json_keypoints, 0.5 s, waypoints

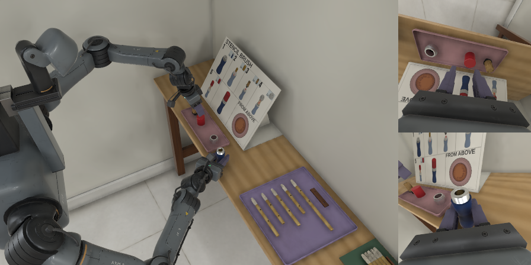R 643 99 37, 77 59 -26, 61 -79 0, 33. L 628 320 107, 30 4 -95, -12 99 0, 40. Base. Camera 299 -761 1160, 20 66 -73, 94 -34 -6
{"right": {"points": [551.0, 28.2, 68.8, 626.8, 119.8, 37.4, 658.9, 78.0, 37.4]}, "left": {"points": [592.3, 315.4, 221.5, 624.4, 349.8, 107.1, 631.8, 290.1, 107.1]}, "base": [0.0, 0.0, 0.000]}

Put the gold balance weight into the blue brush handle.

{"right": {"points": [551.1, 28.6, 68.1, 636.8, 107.1, 36.7, 649.0, 91.3, 36.7]}, "left": {"points": [589.8, 386.5, 203.2, 617.9, 424.8, 89.0, 632.9, 366.6, 89.0]}, "base": [0.0, -0.1, 0.000]}
